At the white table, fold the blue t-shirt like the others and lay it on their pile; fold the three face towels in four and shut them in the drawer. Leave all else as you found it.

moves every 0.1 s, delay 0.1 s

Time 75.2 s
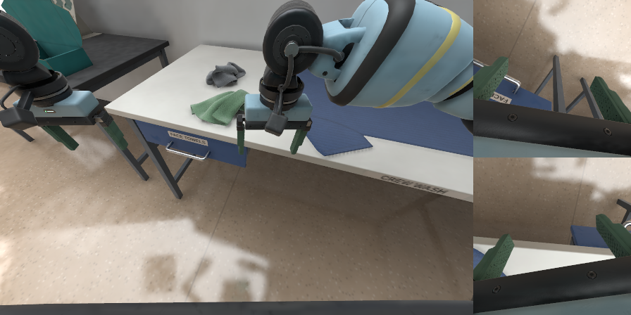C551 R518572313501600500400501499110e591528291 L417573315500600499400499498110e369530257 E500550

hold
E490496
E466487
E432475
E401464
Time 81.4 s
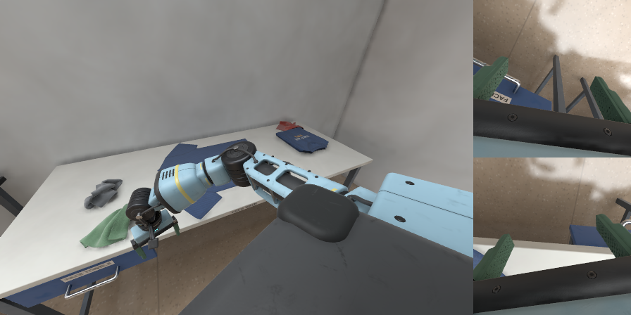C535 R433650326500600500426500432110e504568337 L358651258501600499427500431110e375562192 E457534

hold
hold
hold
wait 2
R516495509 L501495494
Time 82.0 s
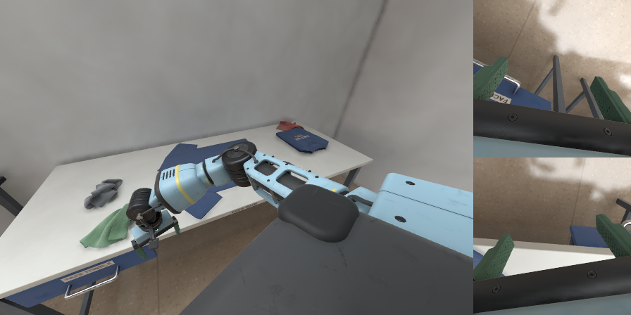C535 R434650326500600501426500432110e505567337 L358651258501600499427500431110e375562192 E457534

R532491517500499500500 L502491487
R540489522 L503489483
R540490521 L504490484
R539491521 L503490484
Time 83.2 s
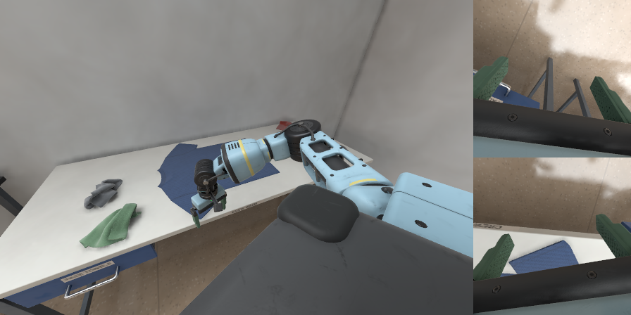C535 R478639349500600500427500432110e550557351 L361640240499600499427499431110e374555170 E457534

R538491520 L503491484
R538490521 L503490484
R539490521 L503490484
R538491520 L503490484e505494482
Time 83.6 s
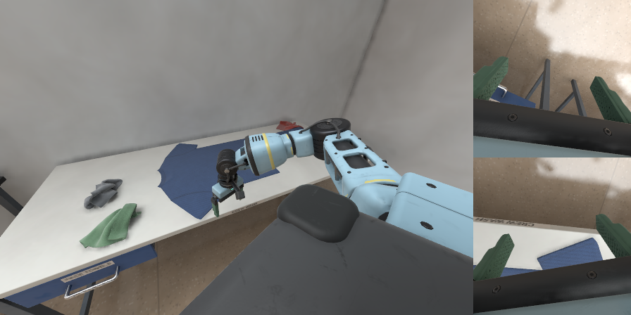C535 R495635358500600500428500431110e567555349 L363635233499600499427499431110e376554162 E457534

R536492519 L503491485e505494483
R523494512 L502494491
L501500497500500500500
hold
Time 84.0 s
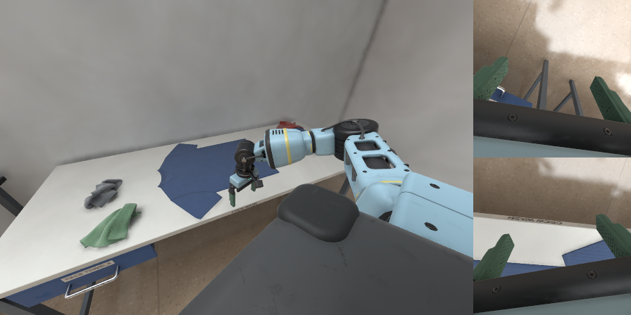C535 R508632365500600500428500431110e579554346 L363632228499600500427499431110e377552156 E457534

L499500500
hold
hold
B500499499
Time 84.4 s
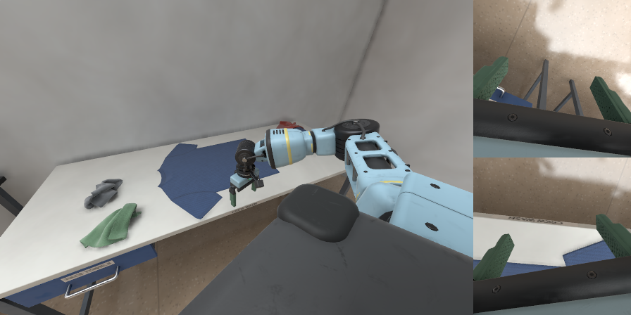C535 R508632365500600500428500431110e579554346 L363632228499600500427499431110e377552156 E457534

B502496497
B503492494
B505487491
B507482488
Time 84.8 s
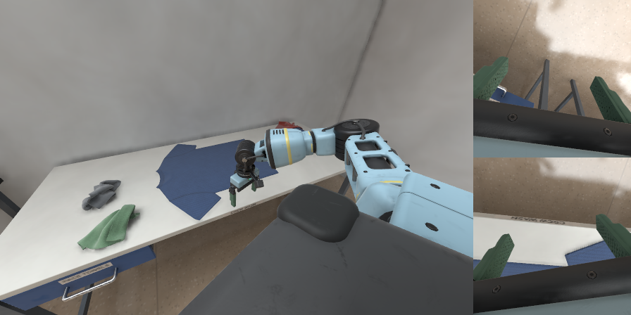C535 R509632365500600500428500431110e579554346 L364632228499600500427499431110e378553156 E457534

B508478485
B509475483
B510472481
B511469479
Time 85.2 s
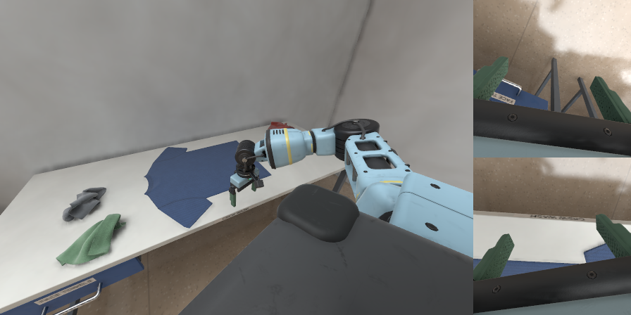C535 R508632365500600500428500431110e579554346 L364632228499600500427499431110e378552156 E457534

B512466476
B513464475
B514463474
B514461473
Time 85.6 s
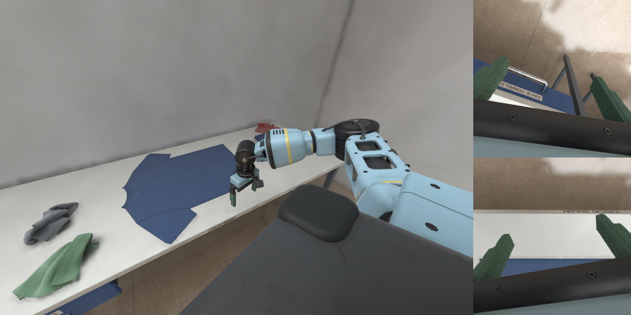C535 R508632365500600500428500431110e579554346 L363632228499600500427499431110e377552156 E457534

B514461473
B514461474
B514462474
B513463474
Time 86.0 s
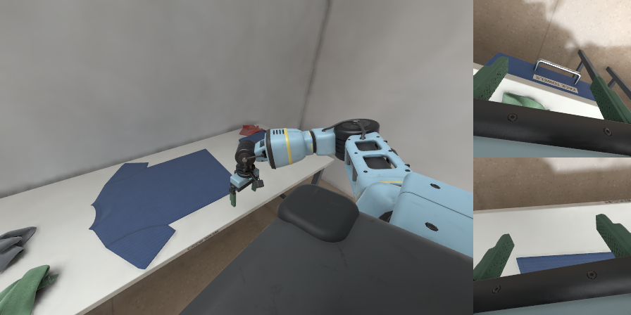C535 R508632365500600500428500431110e579554346 L363632227499600500427499431110e377552156 E457534

B513465476
B512467477
B511470479
R500500500 B510474482
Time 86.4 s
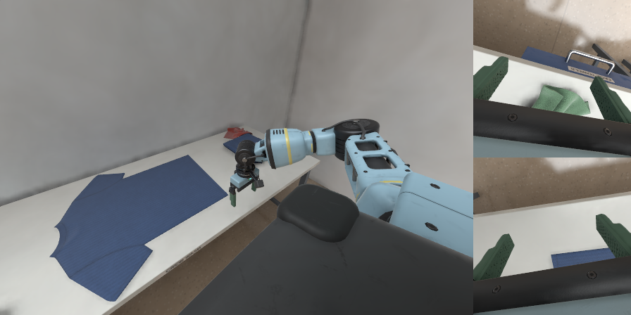C535 R508632365500600500428500431110e579554346 L363632227499600500427499431110e377552156 E457534

B508477484
B507481486
B506485489
B504489493
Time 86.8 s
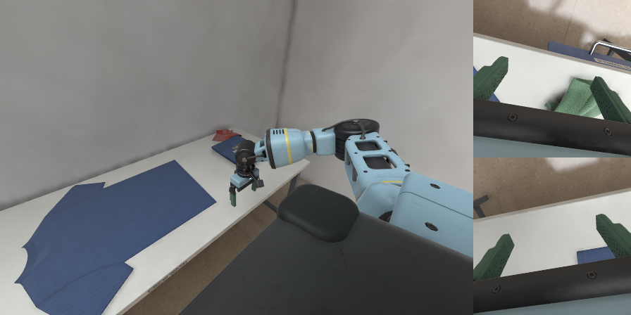C535 R508632365500600500428500431110e579554346 L363632227499600500427499431110e377552156 E457534

B502493496
hold
hold
hold
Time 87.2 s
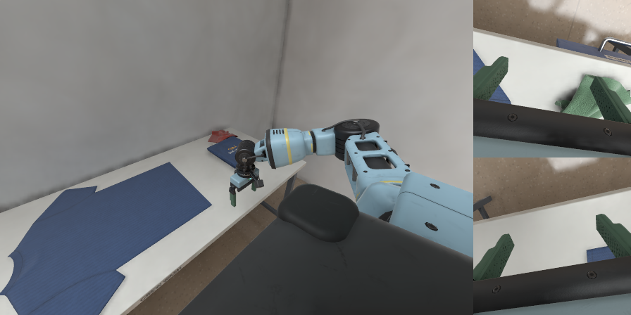C535 R508632365500600500428500431110e579554345 L363632227499600500427499431110e377552156 E457535

hold
hold
hold
hold
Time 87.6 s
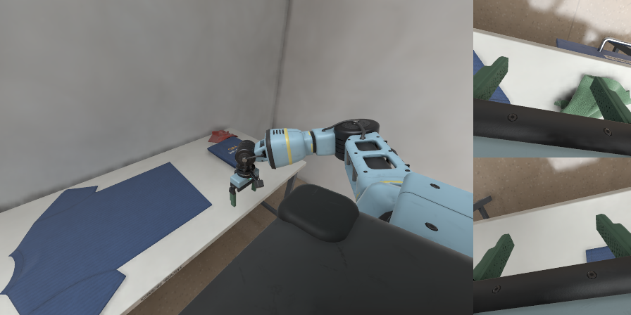C535 R508632365500600500428500431110e579554346 L363632228499600500427499431110e377552156 E457534

hold
E504501
E523506
E554514
E588523
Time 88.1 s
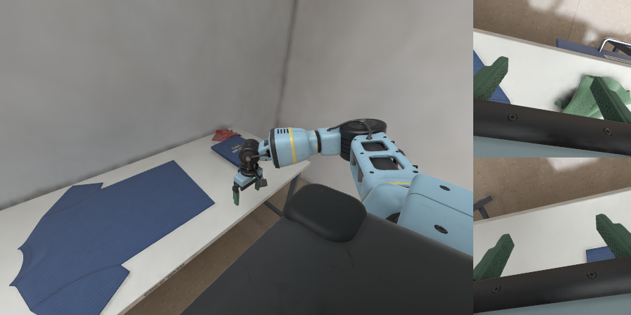C536 R515632365500600500424500435110e585553342 L364632234499600500424499435110e374552162 E460535

E613530
E622532
E612530
E586523
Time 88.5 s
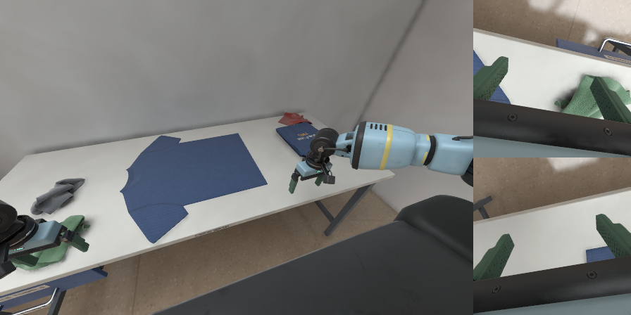C543 R575629345500600500403500475110e627551293 L381629295499600500403499475110e359549226 E486542

E552514
hold
hold
hold
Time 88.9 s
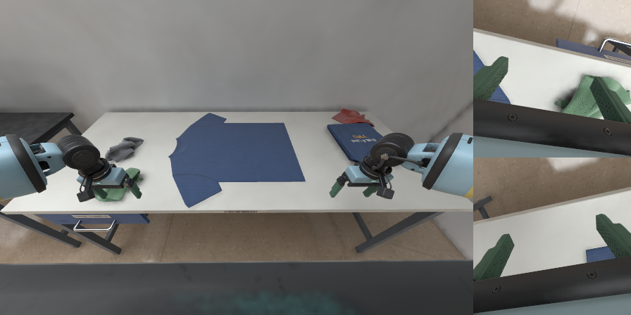C546 R600628325500600500400500498110e639549263 L400628322499600501400499499110e362548260 E500546

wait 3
E500504
E500523
E500551
E500576
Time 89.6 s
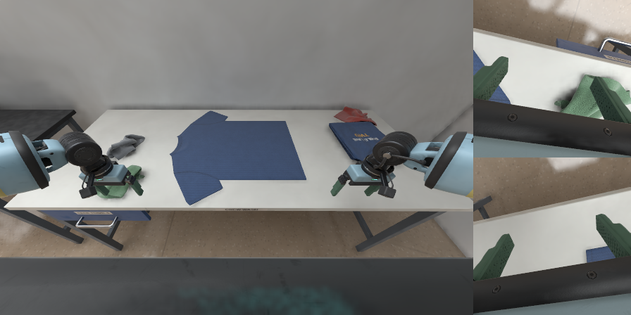C548 R601627325500600500400500499110e639549262 L401627323499600501400499499110e362548261 E500547

E500583
E500567
hold
hold
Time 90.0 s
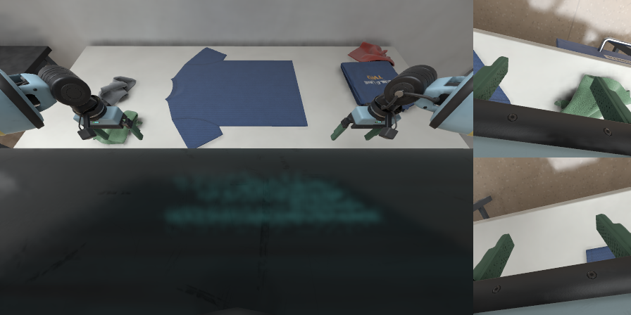C567 R601621330500600500400500499110e639542267 L401621328499600501400499499110e362541266 E500567

hold
hold
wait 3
E500492
E500469
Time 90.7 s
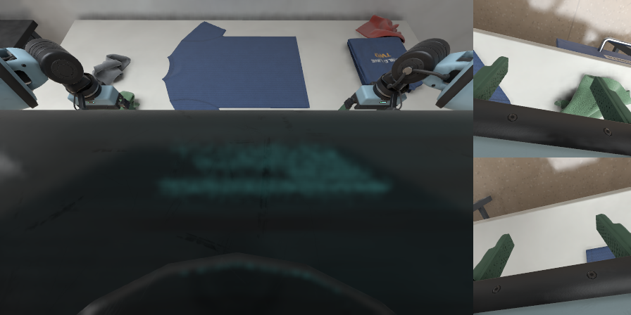C569 R601620331500600500400500499110e639542268 L401620328499600501400499499110e362541266 E500569

E500440
E500419
E500419
E500441
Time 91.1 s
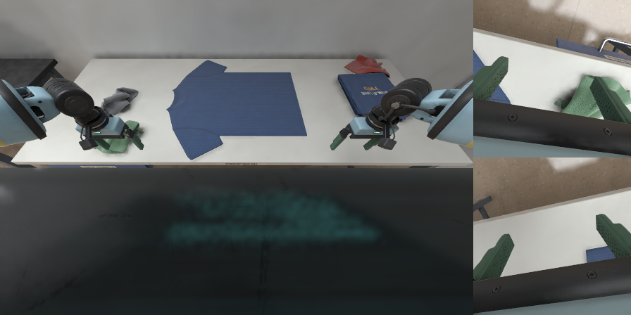C558 R601624327500600500400500499110e639545265 L401624325499600501400499499110e362544263 E500558

hold
hold
hold
hold
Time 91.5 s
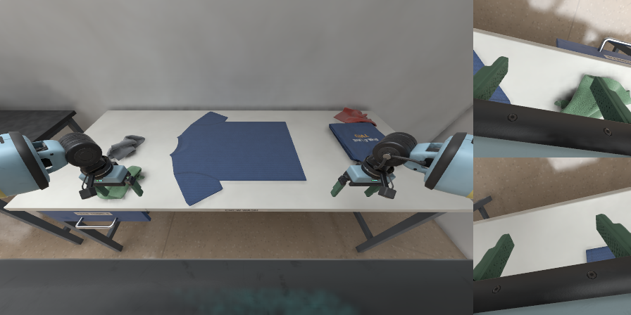C546 R601628325500600500400500499110e639549262 L401628323499600501400499499110e362548261 E500546

hold
hold
L497500497501507498500
L493500493503514496500
L491500491504517495500
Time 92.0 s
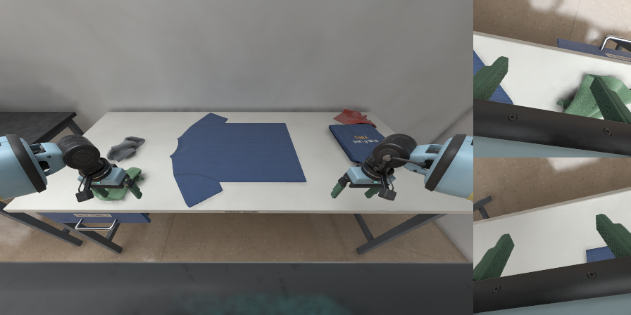C546 R601628325500600500400500499110e639549262 L400628322501600502400501506110e362548259 E500546

L491500491503517495500
L492500491503517496500
L492500492503517496500
L492500492503517495500
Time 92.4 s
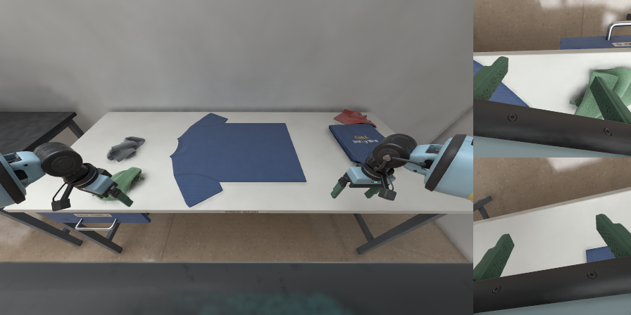C546 R601628325500600500400500499110e639549262 L396628318509599505405507531110e358549251 E500546

L492500491503517495500
L492500491503516495500
L492499491504516495500
L491499491504517496500
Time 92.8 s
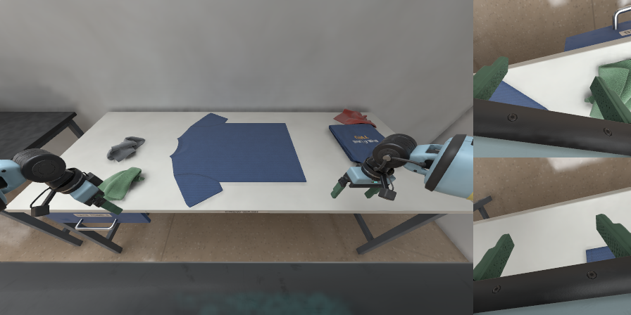C546 R601628325500600500400500499110e639549262 L393628314520598507419512557110e356550241 E500546

L492500491503517496500
L492500491503517495500
L492500490503517495500
L491500490503517495500
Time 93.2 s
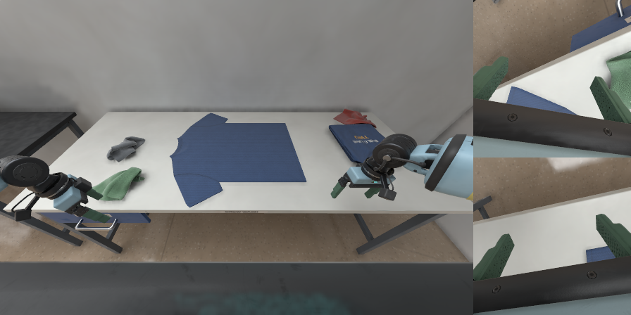C546 R601628325500600500400500499110e639549262 L389627309528596506437514576110e355550236 E500546

L492500490503517496500
L492500490503517496500
L492500490503517495500
L492499491503517495500
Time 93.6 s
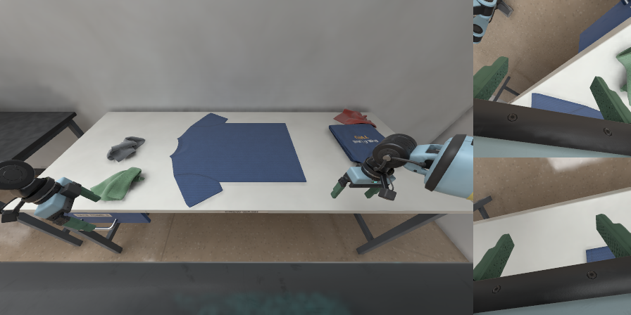C546 R601628325500600500400500499110e639549262 L386627306535594502456514589110e355550233 E500546

L491499490503517496500
L492500490503517496500
L492500490503516495500
L491500490503517495500
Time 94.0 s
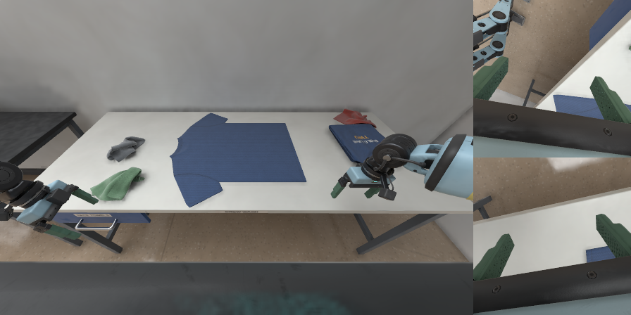C546 R601628325500600500400500499110e639549262 L383627301541591497481512597110e355550231 E500546

L491500489503517495500
L491500490503517495500
L491499490503517496500
L492499490503517496500
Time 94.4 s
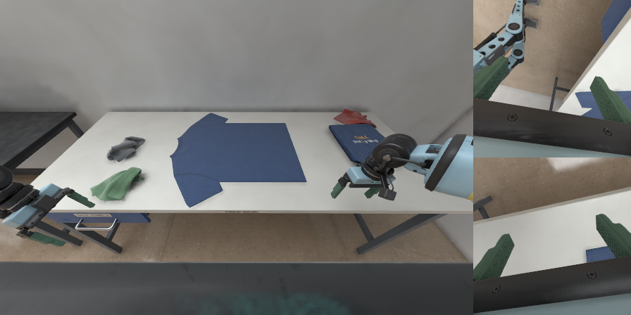C546 R601628325500600500400500499110e639549262 L379627297546588490506508600110e355550231 E500546

L491500489503517495500
L491500489503517495500
L492500490503515496500
L495500494502510498500
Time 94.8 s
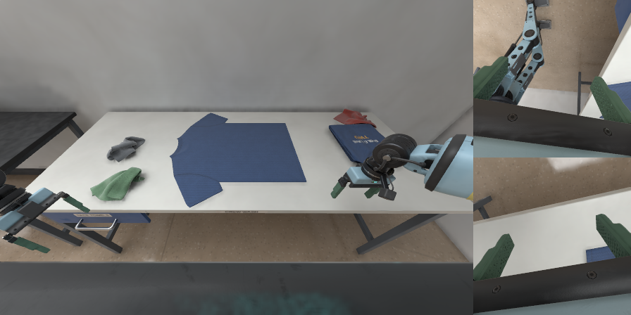C546 R601628325500600500400500499110e639549262 L375627292549585482531502595110e355550231 E500546

L498500498
hold
L500500500500500500500
hold
R500500501500500500497 L501500501500499500497
R497500505501500500500 L509500506499492500500
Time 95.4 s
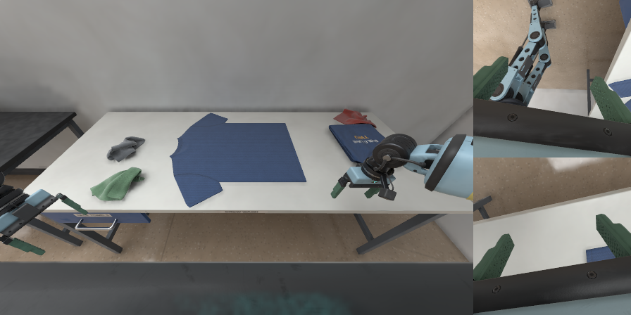C546 R601628325500600500400500499110e639549262 L374627291549585480537500593110e355550231 E500546

R494500509501500500494 L518500511498486501497
R494500511502500500500 L522500512498483502500
R494500511502500500497 L523500513498482502497
R494499510502500500500 L522500513498482501500
